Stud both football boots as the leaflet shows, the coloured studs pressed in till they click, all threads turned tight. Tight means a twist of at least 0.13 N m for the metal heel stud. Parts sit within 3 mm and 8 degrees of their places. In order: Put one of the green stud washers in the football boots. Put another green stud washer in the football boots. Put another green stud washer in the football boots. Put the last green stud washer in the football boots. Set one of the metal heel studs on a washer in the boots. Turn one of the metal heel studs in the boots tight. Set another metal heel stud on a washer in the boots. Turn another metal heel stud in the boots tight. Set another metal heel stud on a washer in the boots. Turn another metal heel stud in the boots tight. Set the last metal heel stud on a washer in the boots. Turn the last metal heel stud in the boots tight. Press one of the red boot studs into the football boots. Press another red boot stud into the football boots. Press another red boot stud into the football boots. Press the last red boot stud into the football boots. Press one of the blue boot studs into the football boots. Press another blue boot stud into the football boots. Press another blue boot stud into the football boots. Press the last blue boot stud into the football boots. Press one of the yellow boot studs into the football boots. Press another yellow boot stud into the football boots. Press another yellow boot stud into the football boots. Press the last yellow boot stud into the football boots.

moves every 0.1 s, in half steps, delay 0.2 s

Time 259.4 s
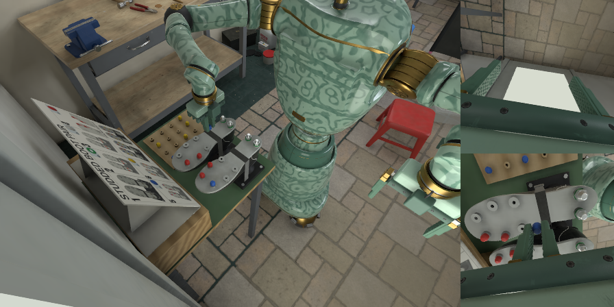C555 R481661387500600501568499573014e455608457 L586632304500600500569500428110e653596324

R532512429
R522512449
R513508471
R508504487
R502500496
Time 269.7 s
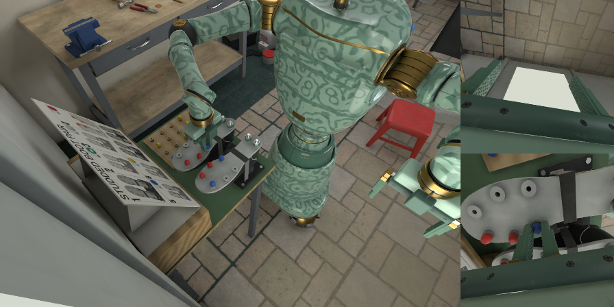C555 R478673378500600500568500573014e458616449 L586632304500600500569500428110e654596324

hold
R501506502
R501494502
R501492502
hold
hold
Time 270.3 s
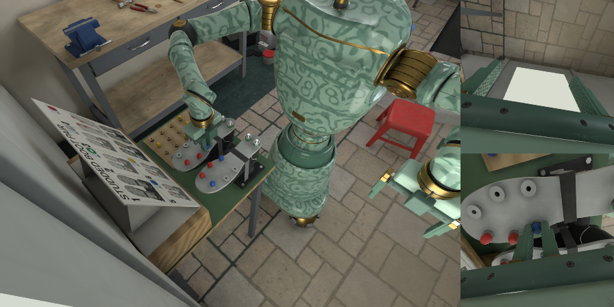C555 R478673378501600501568499573014e458616448 L586633304500600500569500428110e654596324

hold
R501492502500500500510
hold
R500494503
R498482501
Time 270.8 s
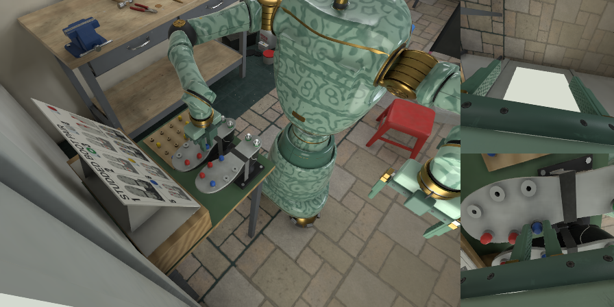C555 R478673378501600500568499573024e458616449 L586632304500600500569500428110e654596324

R494464502
R472448508
R441446518500500500504
R416464527
R402486529
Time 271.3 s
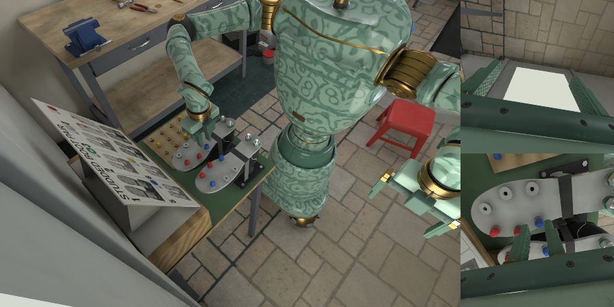C555 R475665379500600500568499573024e458611450 L586633304500600500569500428110e653596324

R397502528
R402518529
R425552523
R451582514
R476604508
